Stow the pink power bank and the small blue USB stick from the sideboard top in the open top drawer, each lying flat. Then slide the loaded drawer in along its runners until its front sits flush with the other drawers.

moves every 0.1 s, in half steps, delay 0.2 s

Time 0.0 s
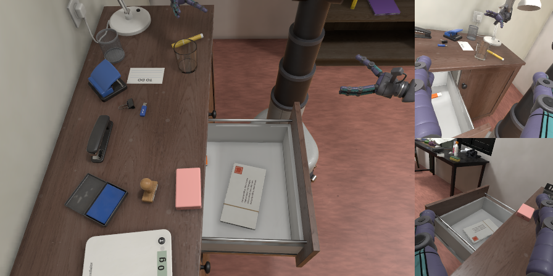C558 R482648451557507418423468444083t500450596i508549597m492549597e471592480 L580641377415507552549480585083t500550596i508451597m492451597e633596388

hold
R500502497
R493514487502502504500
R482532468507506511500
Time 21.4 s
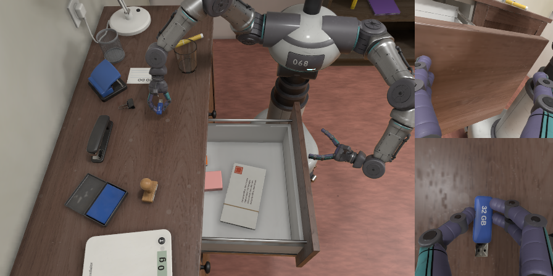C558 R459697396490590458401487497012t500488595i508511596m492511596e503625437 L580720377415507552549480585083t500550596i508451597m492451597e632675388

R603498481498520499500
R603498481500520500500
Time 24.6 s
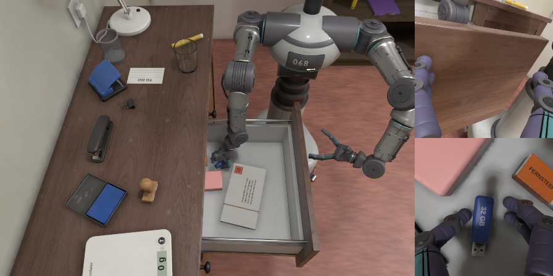C558 R500761381462590478430487570030t500481594i508522597m492523596e517669403 L579720377414508551548480585083t500548596i508453597m492453597e633675388

R503476500t500485500i500501500 L495502509492486494500t500490500i500510500m500510500
R505456497498498499500t500501500 L497502510491486492500t500492500i500511500m500511500
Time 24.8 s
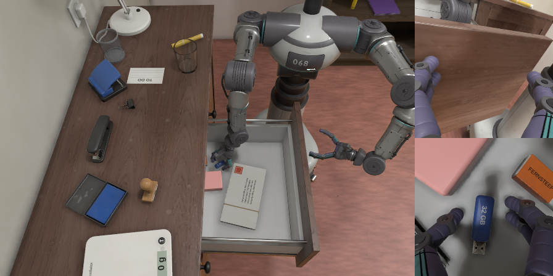C558 R500760381462590478430487570044t500468596i508524597m492524597e517667403 L579720378412511546544482588070t500541596i508460597m492460597e635673388

R512438492497496500500t500503500i500506500m500506500 L497502510491486492500t500494500i500511500m500511500
R518422484494494501500t500502500i500509500m500509500 L496502512492486494500t500495500i500511500m500511500
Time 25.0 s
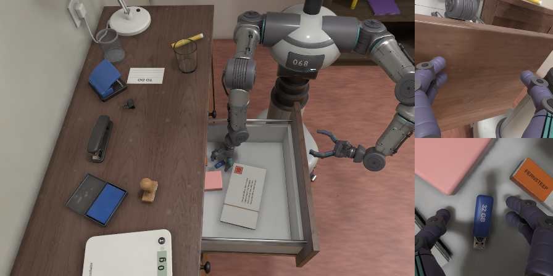C558 R501756380462590478430488570049t500464596i508524597m492524597e517663403 L579721379410515541539484591059t500536596i508466597m492466597e637670389

R525412479493492499500t500496500i500512500m500512500e538424520 L496502512492486494500t500494500i500511500m500511500
R529406477493490499500t500492500i500512500m500512500e547422528 L496500512489484494500t500493500i500511500m500511500
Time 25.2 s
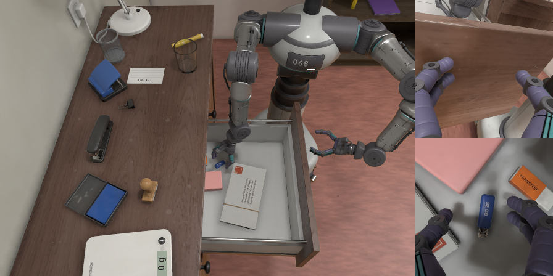C558 R502748379463589475428489569050t500467596i508528597m492528597e519656405 L578721380408518536533485593050t500533596i508472597m492472597e639669390

R529406477493490499500t500490500i500512499m500512500e545428534 L497500513489486494500t500492500i500505500m500505500
R529406477493490499500t500489500i500512499m500512500e521432540 L496502512492486494500t500492500i500505500m500505500
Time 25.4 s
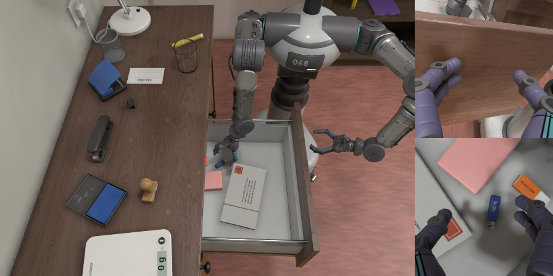C558 R506738376464589471425491566061t500463596i508536597m492536597e524647408 L578721381407522529527488595040t500529596i508478597m492478597e642667391

R527406476493490499500t500492501i500510500m500510500e495436545 L496502512492486494500
R517406475493490499500t500495500 L496500512492486494500t500495500
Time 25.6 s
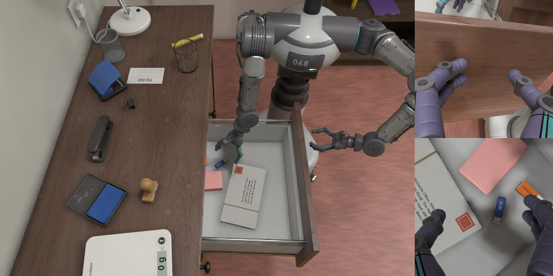C558 R509727373465588467423493563075t500457596i508543597m492543597e527640412 L577722382406525524522491597032t500524596i508481597m492481597e644666392

R507404475493490499500t500497500 L496502512492486494500t500498499i500502499m500502499
R495404475493488499500 L496502512491484492500t500492498i500506498m500506498
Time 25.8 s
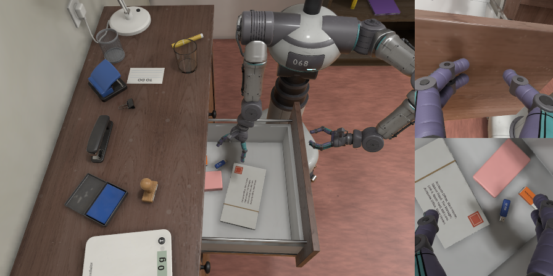C558 R511717371467587464421495561083t500452597i508549597m492549597e524633417 L577722384406528518517493598027t500522597i508483597m492483597e646666393

R485406477493488499500 L497502510491486492500t500497500i500500499m500500499
R482412480493490499500t500499500 L497502510494488495500i500499500m500499500
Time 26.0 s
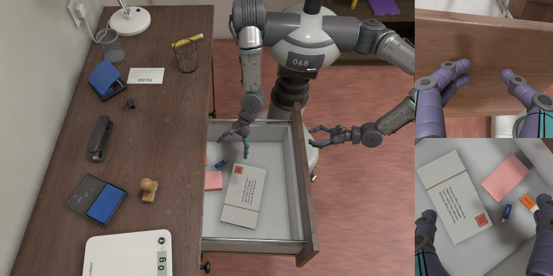C558 R511706368469586460418497558083t500451596i508549597m492549597e518629423 L576722385406531511511496599023t500519596i508485596m492485596e649666395

R483424483494492501500 L496500507495490496500i500497501m500497501
R488446490496494502500 L499500504
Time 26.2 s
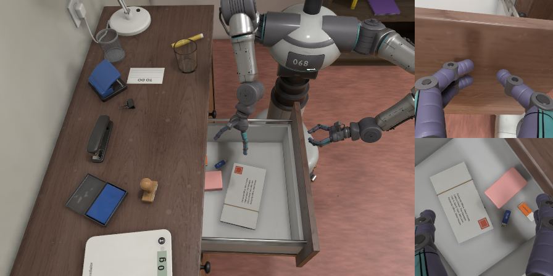C558 R509697366470585456416499555083t500450596i508549597m492549597e512627428 L576722386406533506506499600021t500517596i508485596m492485596e651667396

R491468495497496500500
R496486499
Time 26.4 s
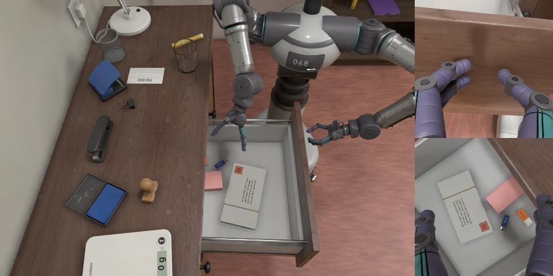C558 R507690364471584454415499553083t500450596i508549597m492549597e509626431 L576722386406534504504500600023t500518596i508483597m492483597e653668397

hold
R500500500
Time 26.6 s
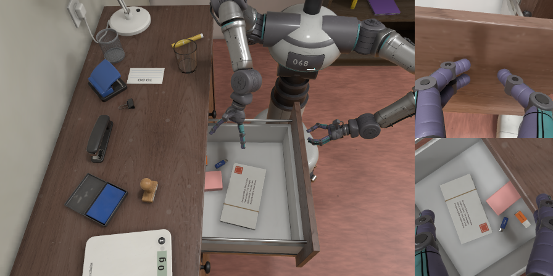C558 R507689364472584454415500552083t500450596i508549597m492549597e508625431 L576722386406534504504500600023t500518596i508483597m492483597e653668397

hold
L497500500
L492500501
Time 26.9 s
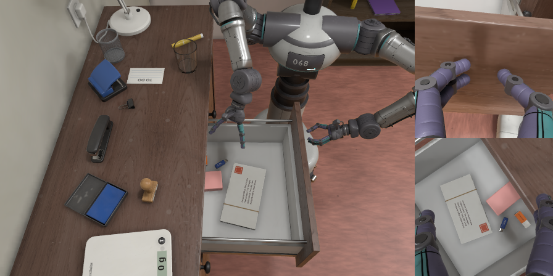C558 R507689364472584454415500552083t500450596i508549597m492549597e508626431 L576722386406534504504500600023t500518596i508483597m492483597e652668397

L483498502
L472498503
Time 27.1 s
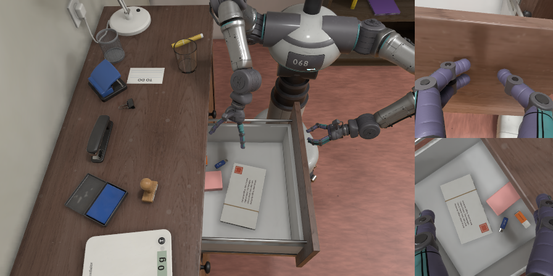C558 R507689364472584454415500552083t500450596i508549597m492549597e508626431 L575723386406534504504500600023t500518596i508483597m492483597e652668397

L463500501
L455500502500498500500
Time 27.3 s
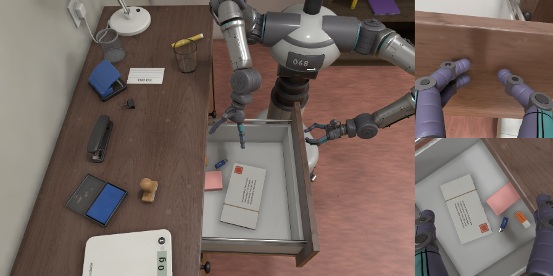C558 R507689364472584454415500552083t500450596i508549597m492549597e508626431 L572722386406534504504500600023t500518596i508483597m492483597e651669396

L442500504499496502500
L427500505499494502500
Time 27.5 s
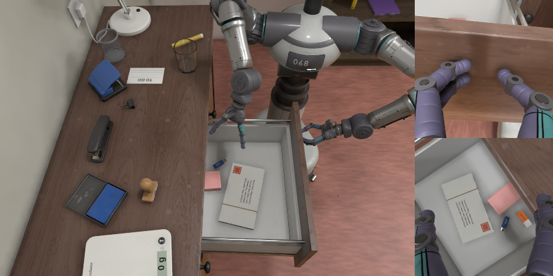C558 R507689364472584454414500552083t500450596i508549597m492549597e508626431 L568722386406534503503500600023t500518596i508484596m492483597e649672394

L415500506499494502500
L417500507500496503500i500499502
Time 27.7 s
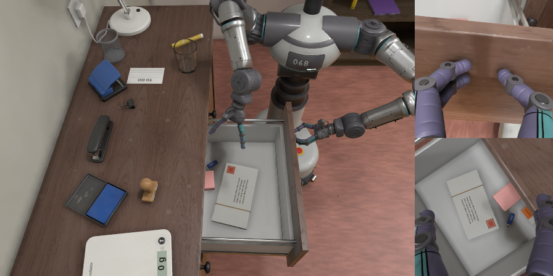C558 R507689364472584454415500552083t500450596i508549597m492549597e508626431 L561723387406533501501501600023t500518596i508484596m492483597e647678393

L427500505500496503500i500499502
L426500502500492503500
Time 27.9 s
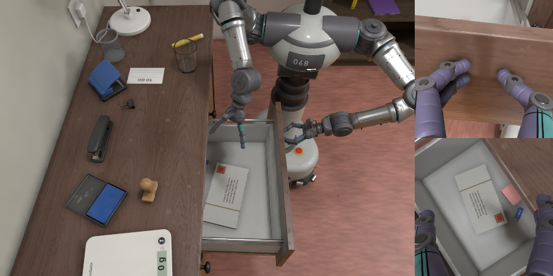C558 R507689364472584454415500552083t500450596i508549597m492549597e508626431 L551723387405532499499500600023t500517596i508483596m492483597e644691394

L416498501500490503500
L408498502500492503500
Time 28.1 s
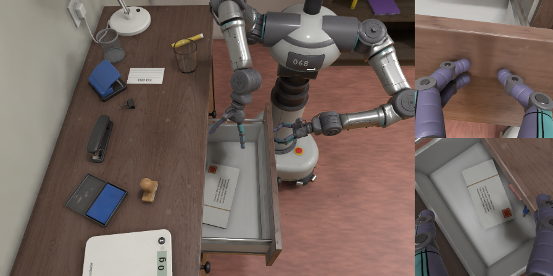C558 R507689364472584454415500552083t500450596i508549597m492549597e508626431 L544723388405531497497500600023t500518596i508483597m492483597e639701397

L407498504500492503500
L408498505499492502500i500501499
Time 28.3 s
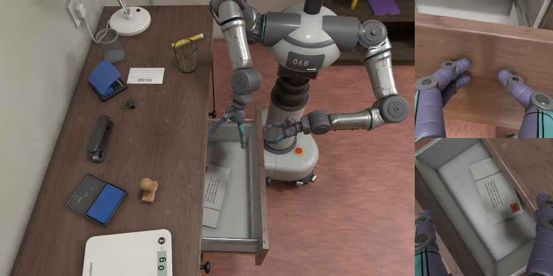C558 R507689364472584454415500552083t500450596i508549597m492549597e508626431 L534723388405531494494500600024t500518596i508483598m492483597e630707398

L408498505499492502500
L407500504500492503500
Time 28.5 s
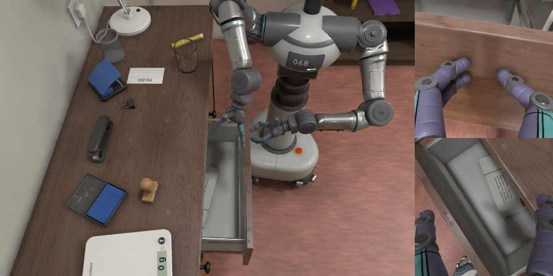C558 R507689364472584454415500552083t500450596i508549597m492549597e508626431 L524722388405530491491500600023t500517596i508483598m492483597e620711399

L409500504500492503500e408510528
L417500504500494503500
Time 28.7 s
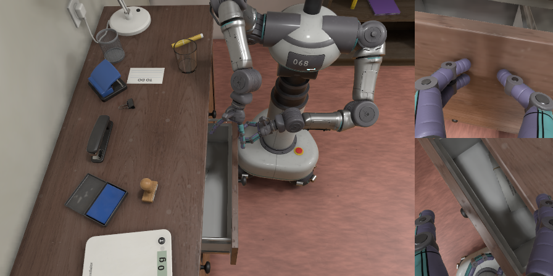C558 R507689364472584454415500552083t500450596i508549597m492549597e508626431 L514722389405529488488500599023t500517596i508484597m492483597e610712401

L427500505499494502500
L441498503499496502500
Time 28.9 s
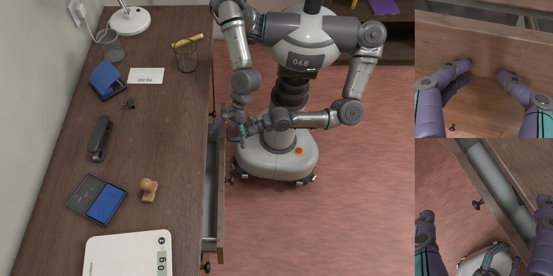C558 R507689364472584454415500552083t500450596i508549597m492549597e508625431 L505723389405528486486500599022t500517596i508484597m492483597e601712404

L455498502t500501500
L466500501500498500500
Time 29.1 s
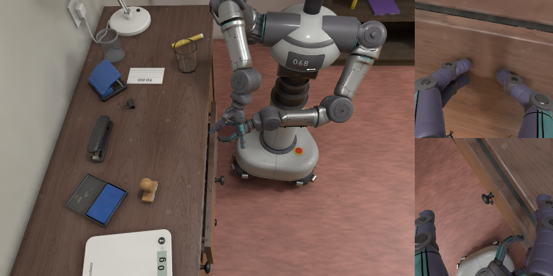C558 R507689364472584454415500552083t500450596i508549597m492549597e508626431 L498722389405528485484500599022t500517596i508484597m492483597e594711406

L470500502
L476500501
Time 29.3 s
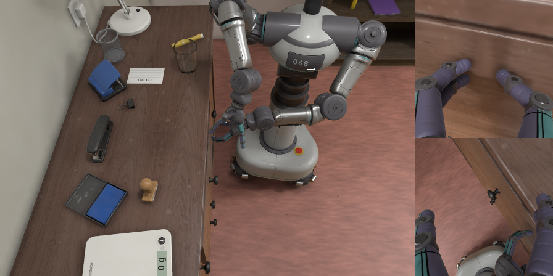C558 R507689364472584454415500552083t500450596i508549597m492549597e508625431 L495722390405528484484500599022t500516596i508484597m492483597e590709407

L479500501t500502501
L484498500
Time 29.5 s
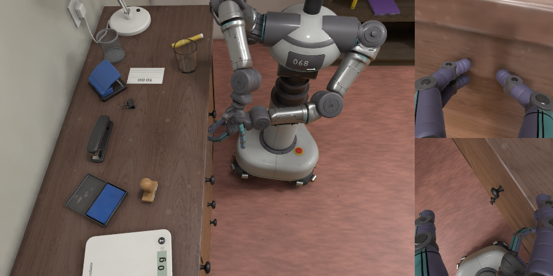C558 R507689364472584454415500552083t500450596i508549597m492549597e508626431 L492722390405528484483500599021t500516595i508484597m492483597e587707407

Lt500504502
L488498498t500504503
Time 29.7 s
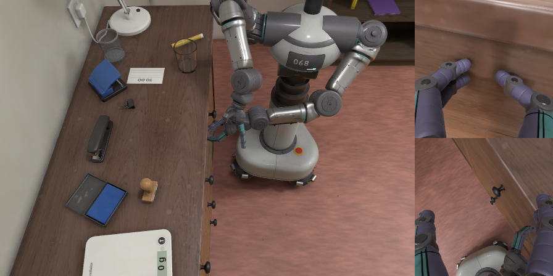C558 R507688364472584454414500552083t500450596i508549597m492549597e508626431 L492723390405528484484500599020t500515594i508484597m492483597e586707408

R497500500 Lt500505503
Lt500506504
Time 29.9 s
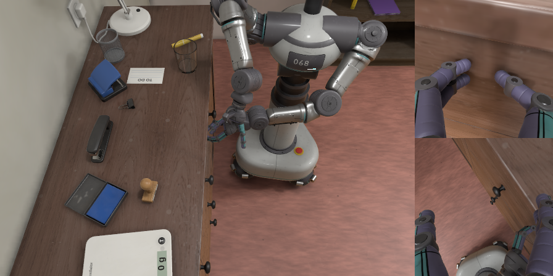C558 R507688364472584454415500552083t500450596i508549597m492549597e508626431 L492723390405528485484500599020t500515594i508484597m492483597e587706407

L494498498
L507498498t500507504
L529496496t500512503i500496500m500496500
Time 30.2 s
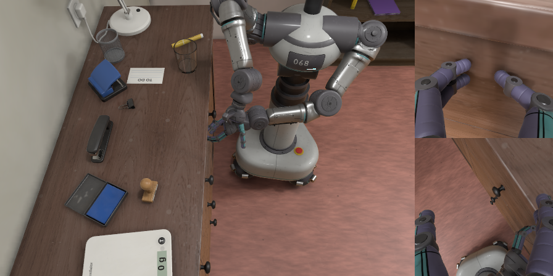C558 R507688364472584454415500552083t500450596i508549597m492549597e508625431 L492722390405528485484500599020t500515594i508484597m492483597e587707407

L559490497t500516501i500492500m500493500e562538491
L581484496t500510499i500489500m500490500e578540489
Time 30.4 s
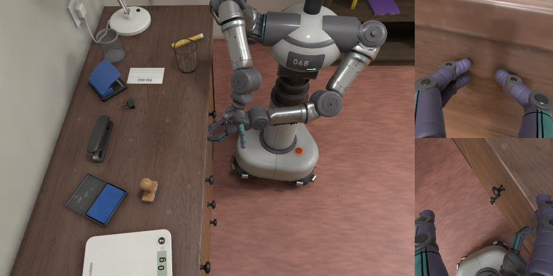C558 R507689364472584454415500552083t500450596i508549597m492549597e508625431 L493722390405528484484500599024t500519597i508484597m492483597e590708406

R500500500 L588480497t500507498i500488500m500488500
L574482498t500506499i500488500m500488500
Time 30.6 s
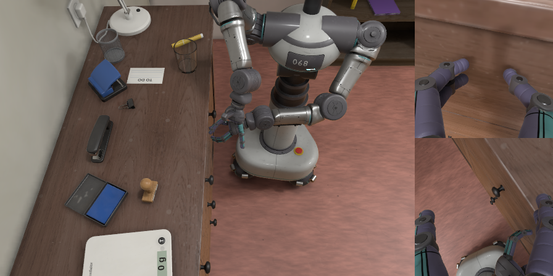C558 R507689364472584454415500552083t500450596i508549597m492549597e508626432 L501721389405528484483500599037t500528598i508479597m492479597e598713405

L550486499t500508499i500488500m500488500
L528492500t500510500i500488500m500488500
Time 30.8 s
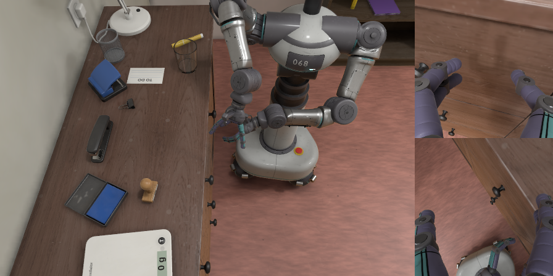C558 R507689364472584454414500552083t500450596i508549597m492549597e508626431 L510719389405528484483500599048t500531596i508472597m492472597e607715404

R500498500 Lt500511500i500488500m500488500
Lt500510500i500488499m500488499
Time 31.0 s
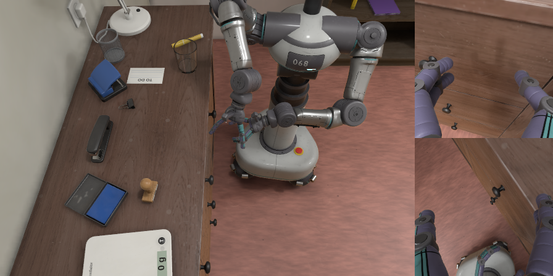C558 R507689364472584454415500552083t500450596i508549597m492549597e508626431 L514718389405528484483500599060t500536596i508465597m492465597e610715403

Lt500508500
L500498500t500505500m500495500
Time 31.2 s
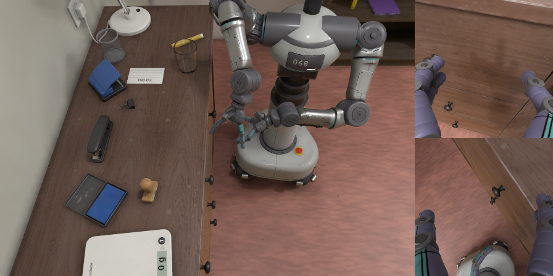C558 R507689364472584454415500552083t500450596i508549597m492549597e508626431 L515718389405528484483500599074t500543596i508457597m492458597e610715403

Li500498500
hold
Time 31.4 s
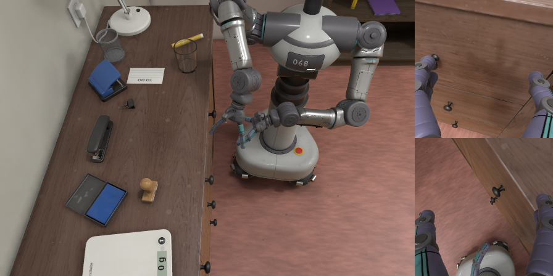C558 R507689364472584454415500552083t500450596i508549597m492549597e508626431 L515718389405528484483500599083t500548596i508452597m492452596e610715403

L500500500
hold
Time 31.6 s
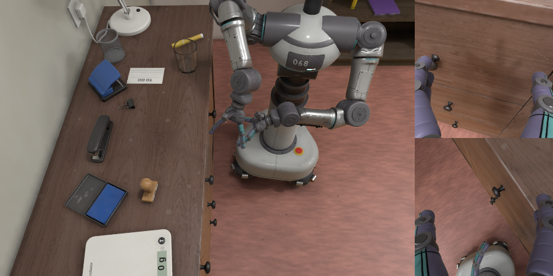C558 R507689364472584454415500552083t500450596i508549597m492549597e508626431 L515717389405528484483500599083t500550596i508451596m492450597e610715403

hold
hold
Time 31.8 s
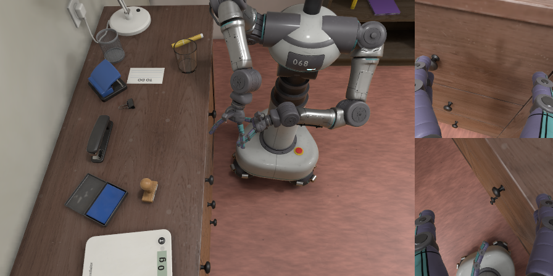C558 R507689364472584454415500552083t500450596i508549597m492549597e508626431 L515717389405528484483500599083t500550596i508451597m492451597e610715403

hold
hold
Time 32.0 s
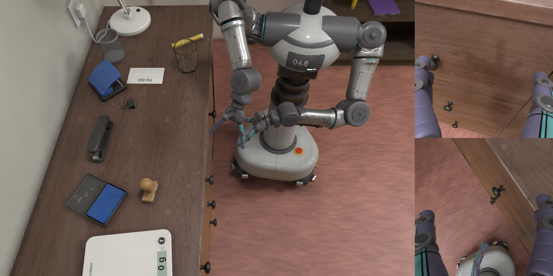C558 R507689364472584454415500552083t500450596i508549597m492549597e508626431 L515717389405528484483500599083t500550596i508451597m492451597e610715403

hold
hold
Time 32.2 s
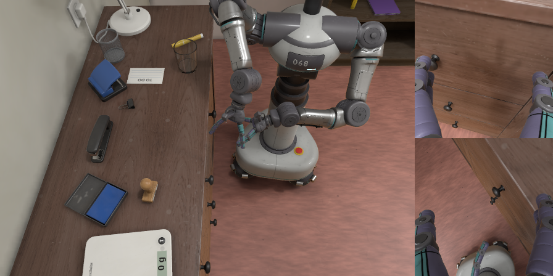C558 R507689364472584454415500552083t500450596i508549597m492549597e508626431 L515717389405528484483500599083t500550596i508451597m492451597e610715403

done
